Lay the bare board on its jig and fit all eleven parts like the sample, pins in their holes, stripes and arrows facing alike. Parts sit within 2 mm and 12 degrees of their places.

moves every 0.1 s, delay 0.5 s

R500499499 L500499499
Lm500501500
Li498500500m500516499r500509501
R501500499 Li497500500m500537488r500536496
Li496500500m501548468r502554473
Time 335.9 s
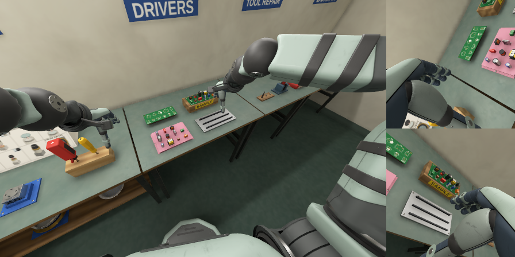C549 R525581356500600500486500599081t513490603i518589604m503590605r489590602e576519283 L434580315500600499514499401080t513510603i518411604m503411605r489410602e393526245

Li497500500m502537463r502545457
Lm501517472r502522461
Li499500500m501504487
Lm500501494r500501493
L501500499m500500496r500500496
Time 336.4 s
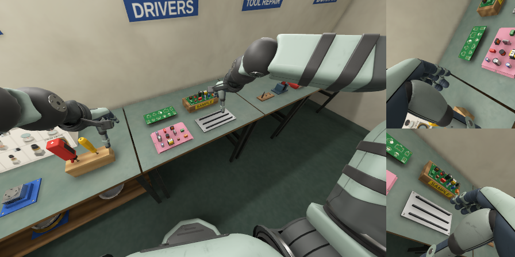C549 R525581356500600500486500599081t513490603i518589604m503590605r489590602e576519283 L434580315500600499514499401074t513510603i516411604m503437600r489433602e393526244

Rm500499500 Lm500500497r500499497
Ri498500500m500484499r500491501
Ri496500500m500463488r500464495
Ri496500500m501452468r502446473
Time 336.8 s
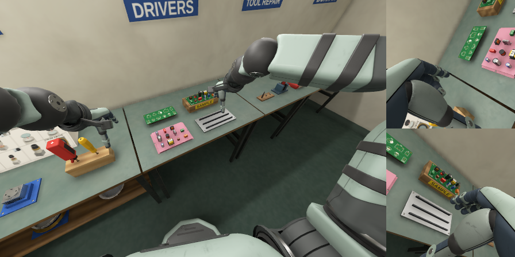C549 R525581356500600500486500599081t513490603i518589604m503590605r489590602e576519283 L434580315500600499514499401060t513511603i513411604m505463566r491467559e392526244

Ri497500500m502463463r502456456
Rm502483472r502479460
Rm501496487
Rm500499494
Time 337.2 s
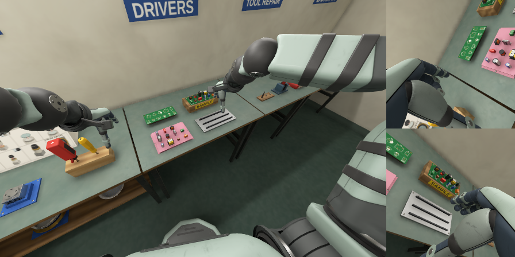C549 R525581356500600500486500599081t513490603i517589604m503581605r489585603e576519283 L434580315500600499514499401061t513511603i513411604m505463562r491466556e393526245

Rm500500496r500500497
B502498502
B509494506
B518487513
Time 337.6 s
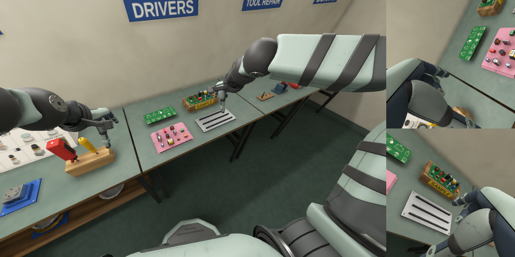C549 R525581356500600500486500599061t513490603i513589604m505537568r491534560e576519283 L434580315500600499514499401061t513511603i513411604m505463562r491466556e393526245

L502500502 B527481520
B536475526
B543471530
B549467534
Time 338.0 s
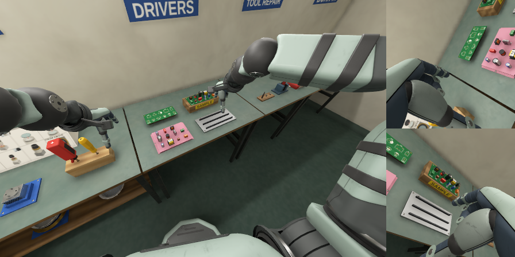C549 R525581356500600500486500599061t513489603i513589604m505537563r491534556e576519283 L435580316500600499514499401061t513511603i513411604m505463562r491466556e393526245

B553464538
B556462540
B557462541
B557462541
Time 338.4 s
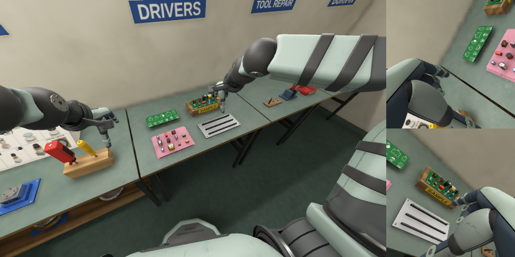C549 R525581357500600500486500599061t513489603i513589604m505537563r491534556e575519281 L435580316500600499514499401061t513511603i513411604m505463562r491466556e392526245

R500499498 B555463540
B551465537
B546468533
B540472528
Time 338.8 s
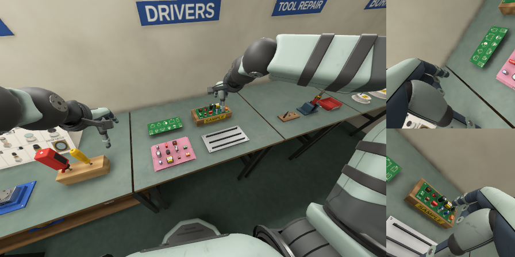C549 R525581356500600500486500599061t513489603i513589604m505537563r491534556e575519279 L434580316500600499514499401061t513511603i513411604m505463562r491466556e391526243

B533477523
B525483518
B515489512
hold
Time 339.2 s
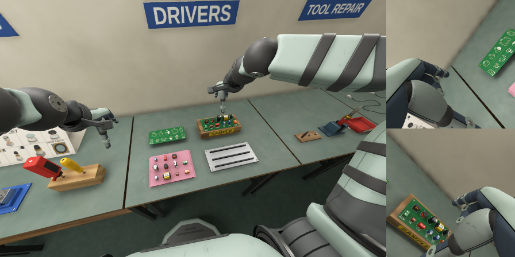C549 R525582356500600500486500599061t513489603i513589604m505537563r491534556e575519278 L434580315500600499514499401061t513511603i513411604m505463562r491466556e391526242

hold
hold
hold
hold
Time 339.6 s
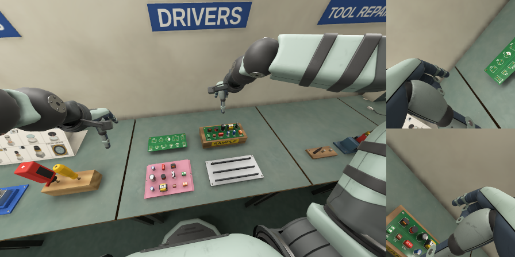C549 R525582355500600500486500599061t513489603i513589604m505537563r491534556e575519280 L434580315500600499514499401061t513511603i513411604m505463562r491466556e391526243

hold
hold
hold
hold
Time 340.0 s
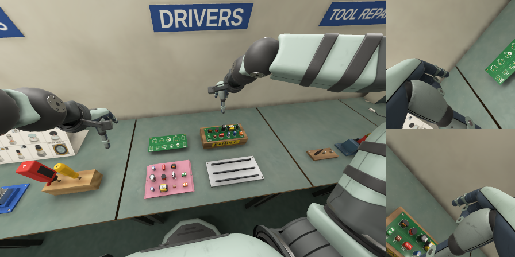C549 R525581356500600501486499599061t513489603i513589604m505537563r491534556e576519283 L435580315500600500514500401061t513511603i513411604m505463562r491466556e393526245

hold
hold
R491513501494500499500t500503501i500497501 L500511513495500499500t500497501i500503501
R480527503487500498500t500507501i500494501 L499524526489500499500t500493501i500507501
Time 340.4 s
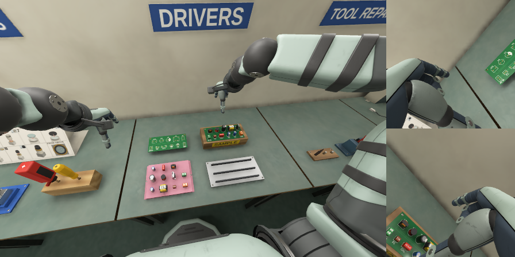C549 R525582356500600500486500599061t513489603i513589604m505537563r491534556e576519282 L434580315500600499514499401061t513511603i513411604m505463562r491466556e393526244

R471538506482501497500t500510501i500491501 L498536538484500498500t500490501i500510501
R467544506480504497500t500511500i500490500 L498543545481499497500t500489500i500510500
R467546504479512499500t500511500i500490500 L497545546480494496500t500489500i500510500
R470545503479521500500t500511500i500489500 L498545544481487495500t500489500i500510500
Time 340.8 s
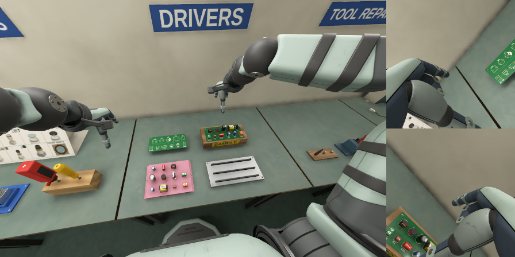C549 R525582356500600500486500599061t513489603i513589604m505537563r491534556e576519283 L434580316500600499514499401061t513511603i513411604m505463562r491466556e393526245

R476542501480530501500t500511500i500489500 L498543539482475494500t500489500i500511500
R481538500482536503500t500511500i500489500 L497541533483465493500t500489500i500511500
R485534500486540505500t500510500i500489500 L496536527486458492500t500490500i500511500
R488531499488542506500t500509500i500490500 L496531522490455491500t500491500i500510500
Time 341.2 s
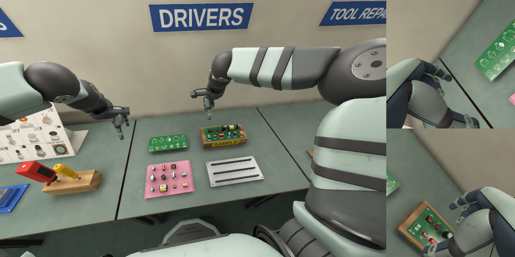C549 R512598357503596473490527596044t513501604i513578605m505537563r491534556e560524294 L434596331504596474515474405043t513499604i513423605m505463562r491466556e400527261

R490528498490543507500t500508500i500496500 L497528517493455490500t500492500i500504500e517533522
R491528497492543508500t500503500i500496500 L497528514494455489500t500497500i500504500
R492530496494541509500t500503500 L497530513496456489500t500497500
R493533496495539510500t501508498i501490498m500500499r500500499 L497534512497457488500t501492498i501510498m500500499r500500499
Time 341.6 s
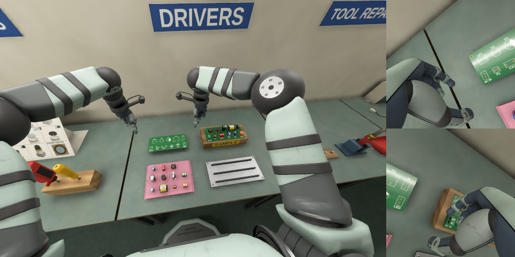C549 R501615357481585450529553579025t513514605i513564605m505537563r491534556e541538305 L434614346527585455545447428024t513486605i513436605m505463562r491466556e417538284

R493534497497534509500t500501500i500499500m500500499r501500500 L498538509499463490500t500499500i500501500m501500500
R494533497498527507500t500506499i500495499 L499538506500472493500t500495499i500505499m501500500
R496526497500515504500t499498501i499504501m500500501 L499528502501485496500t499502501i499496501m500500501
R499516498 L500516499r500500501
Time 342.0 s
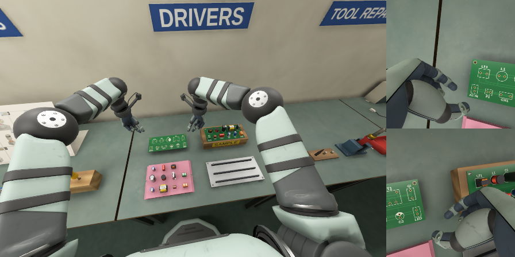C549 R495627358444574462561568541013t513521605i513557605m505537563r491534556e541551311 L433626355563574476569433474013t513479605i513443605m505463562r491466556e423552294

R501506498500501500500r499500500 L501506498
Rt500498500 L501501498500500500500
R501500499 Lt500501500
R501500499
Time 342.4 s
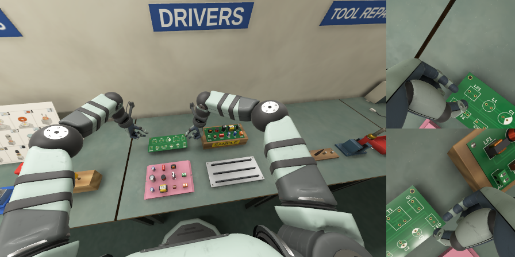C549 R492641358425565488564576509006t513526604i513552605m505537562r492534556e552564315 L433642360576565508564424508006t513475604i513448605m506463562r491466555e416566295

hold
hold
R501498498 L501498497
L502498496
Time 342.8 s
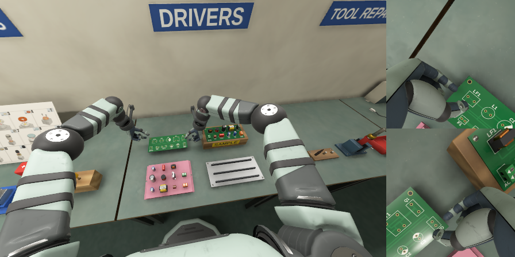C549 R492644358424564490564576508010t513523605i513555605m505537563r491534556e553567315 L433644361576564510563423509009t513476605i513445605m505463563r491466556e415569295

R501498498
R501499498
hold
hold
R500508498 L500508497
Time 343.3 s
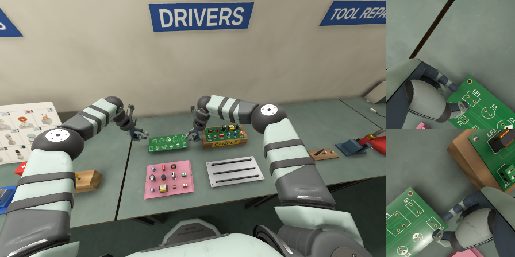C549 R492644358424564490564576508011t513523604i513555605m505537563r491534556e553567315 L433644360576564510564423508010t513477605i513445605m505463563r491466556e415569295

R499516497500499500500 L500517496
R499522497 L500523495
R498520498e494517502 L500522496
R495516497 L504518497500499500500
R493509497 L508511498
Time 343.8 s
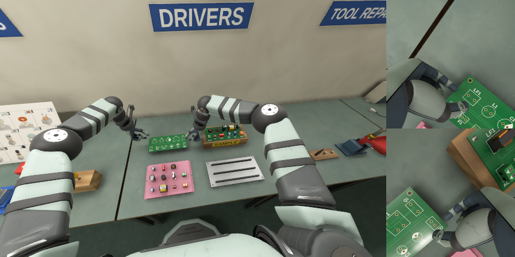C549 R492644357424564490564576508011t513523604i513555605m505537563r491534556e554567315 L433644360576564510564423509010t513477605i513445605m505463563r491466556e415569294

R491503497 L510505498
R492500497 L510501499
R495499498
L503499498
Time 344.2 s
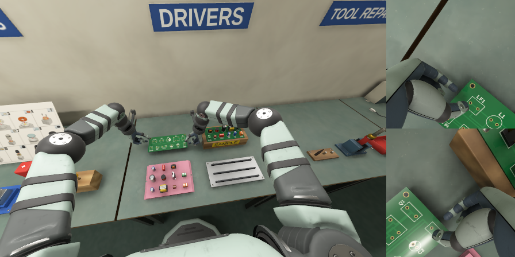C549 R491652357424565489564576509011t513523604i513555605m505537563r491534556e552572316 L433653359576564510563423509010t513477605i513445605m505463563r491466556e414574294

hold
hold
Rt500502500i500498500 Lt500498500i500502500
Rt500505500i500495500 Lt500494500i500505500
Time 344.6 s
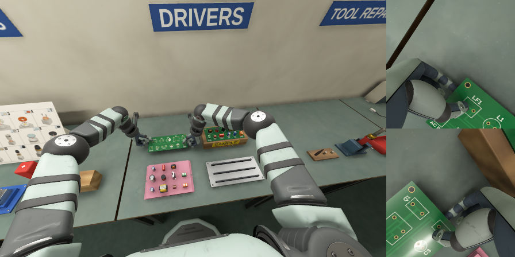C549 R488655356424564489564576509011t513523604i513555605m505537563r491534556e549574316 L436656359576564510563423509010t513477605i513445605m505463563r491466556e415576295

hold
Rt500505500i500495500 Lt500495500i500505500
Rt500504500i501495500 Lt500495500i501505500
Rt500504500i501495500 Lt500495500i501505500
Rt500504500i500499500 Lt500495500i500501500
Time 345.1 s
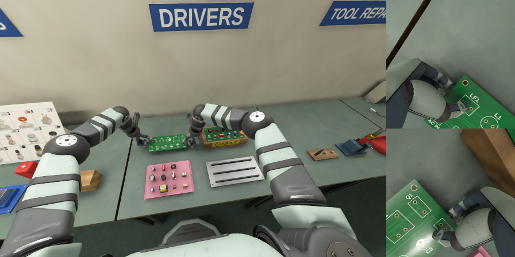C549 R487655356424564489564576509010t513524604i513555605m505537563r491534556e549574316 L437656359576564510563423509009t513476605i513445605m505463563r491466556e415576295

Rt500502500i500499500 Lt500498499i500503499
Rt500504499i501494498m500500499r500500499 Lt500495498i501508497m500500499r500500499
Rt501507497i502488496m500500497r500500498 Lt501491496i502513495m500500497r500500497
R501498498t501510496i502486495r500500497 L501498498t501489496i502513495
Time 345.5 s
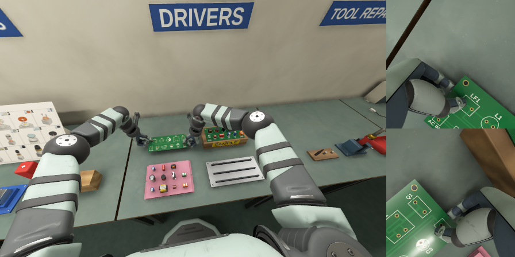C549 R487655356424564489564576509001t513529604i513549606m505537563r491534556e549574316 L437656359576564510564423509000t513470605i513451606m505463563r491466556e415576295

R501490499495500500500m500500497 L500490498495500501500i502511496m500500497
R500480499490499500500t501510496m500500497r500500498 L500480497490500501500m500500497r500500498
R499473496487497500500r500500498 L500470491487497501500r500500498
R497472492486494500500m500500497r500500498 L497470479487494501500m500500497r500500498e512482502
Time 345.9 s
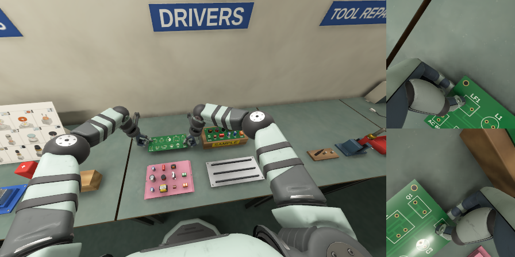C549 R487655356424564489564576509000t513531605i514548606m505537562r491534555e549574316 L437656359576564510563423509000t513468604i513452605m505463562r491466555e415576295

R493480487491492500500 L493480468490491500500e473477491
R489490483496490500500m500500497r500500498 L491493460495490500500t503490496m500500497r500500498e447482477
R490498480499490499500 L492498460499490500500e443492471
R492500482500490499500 L493498464500490500500e455495472
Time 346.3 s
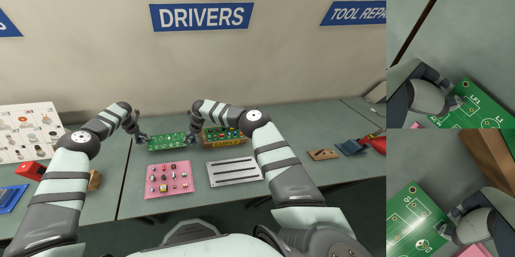C549 R487649356424563482563577502000t512532604i514545605m505537558r491534552e546572316 L436651359576565505564425517000t512467604i514453605m505463558r491466552e422575298

R494500486500491500500t503509497m500500498r500501498 L496499470500492500500m500500498r500499498e467497476
R497501490500494500500 L499500478500494501500e482499485
R499500493500496500500 L500500486
hold
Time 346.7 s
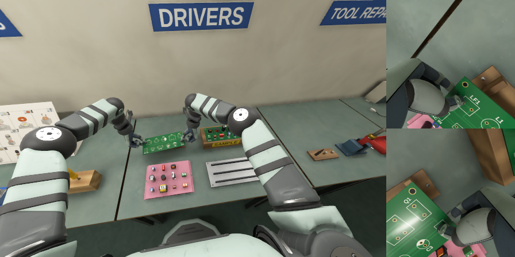C549 R484642351427560466563578501000t512533603i514545605m505537556r491534550e536568314 L433644346575566507560427533000t512467604i514453605m505463555r491466550e413566293

R501500497m500501499r500501499 L501499497499500500500m500499499r500499499
hold
hold
R501499498
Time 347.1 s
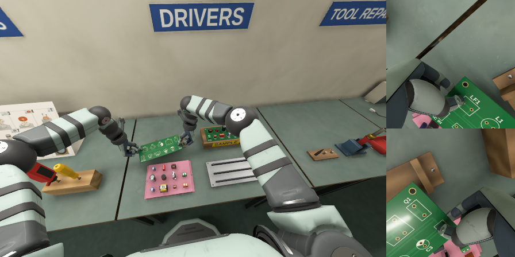C549 R481643346432560458563577508000t512533603i514545605m505537554r491535548e534567314 L431644336574566516556428540000t512467604i514453605m505463553r491465548e397565283

hold
L501500500
hold
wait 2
B499499499
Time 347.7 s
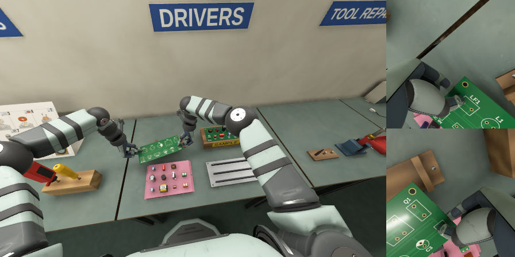C549 R481643345432560457563578509000t512533603i514545605m505538553r491536547e534567314 L431644335574566515556428540000t512467604i514453605m505462553r491464547e396564281

B496493496
B490483490
L504498498 B483472483
B477463477
B472455473
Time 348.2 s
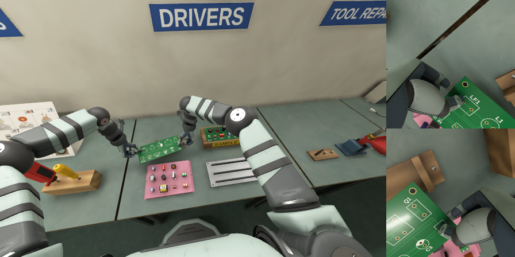C549 R481643345432560457563578509000t512533603i514545605m505538553r491536547e534567314 L431644335574566515556428540000t512467604i514453605m505462552r491464547e396565282

Lt503491497 B468450469
B465446466
Rt504509497 B464444465
B465444466
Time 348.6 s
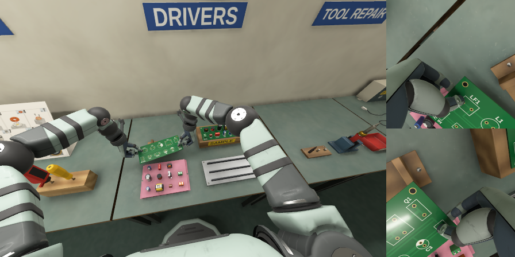C549 R482643345432560457563577508000t512533603i514545605m505538553r491536547e537567313 L433645335574565515556427540000t512467604i514453605m505462552r491464547e399564281

B466447467
B469451470
B473457473
B479465479
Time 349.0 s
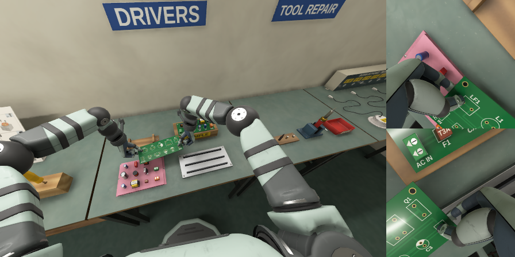C549 R481643345432560457562578508000t512533603i514545605m505538553r491536547e534567313 L431644335574566515556428540000t513467604i514453605m505462552r491464547e396564281

B485475484
B491486491
hold
hold
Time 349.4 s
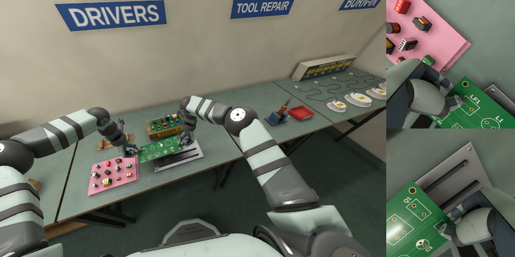C549 R480643345432559457562578509000t513533603i514545605m505538553r491536547e533567314 L431644335574566515556428540000t513467604i514453605m505462552r491464547e395565282

hold
hold
hold
hold
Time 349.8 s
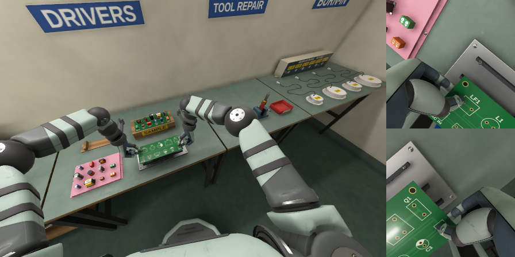C549 R480643346432559457562578509000t513533603i514545605m505538553r491536547e532568314 L430644336574566515557428540000t513467604i514453605m505462552r491464547e394565282

hold
Lt504491497
hold
hold
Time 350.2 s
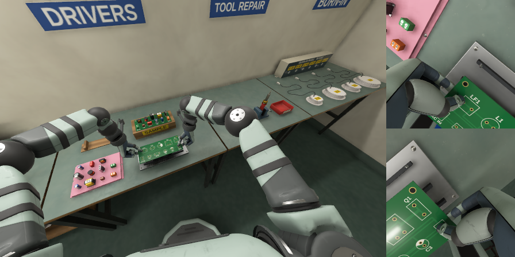C549 R481643345432560457563577508000t513533603i514545605m505538553r491536547e534567313 L431645335574566515556428540000t513467604i514453605m505462552r491464547e397565281

R500508504502500500500 L500508504501500501500
R499516510503500500500 L499516509502500501500
R497521512503499500500 L498522511503499501500
R498521511503499500500 L498521510503499501500
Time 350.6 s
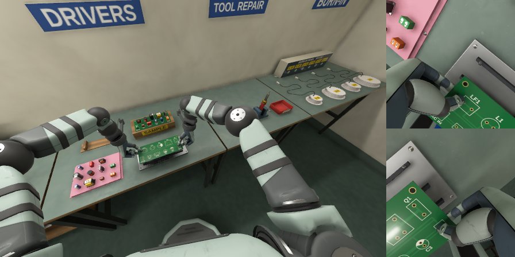C549 R481643345432560457563578509000t513533603i514545605m505538553r491536547e534567314 L431644335574566515556428540000t513467604i514453605m505462552r491464547e396565282

R499516505 L499516505
R501510500 L501509501
R502507498 L502506499
R502506497 L502506498
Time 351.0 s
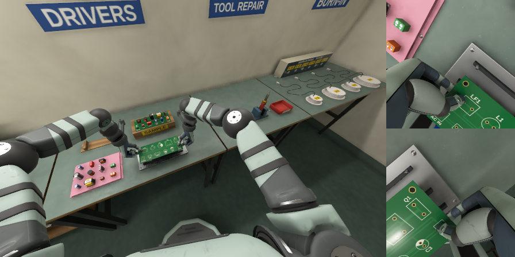C549 R480646348432560458562578510000t513533603i514545605m505538553r491536547e531570313 L430648337574566516556427539000t514467604i514453605m505462552r491464547e397567283

L501504498
R501501498
hold
hold
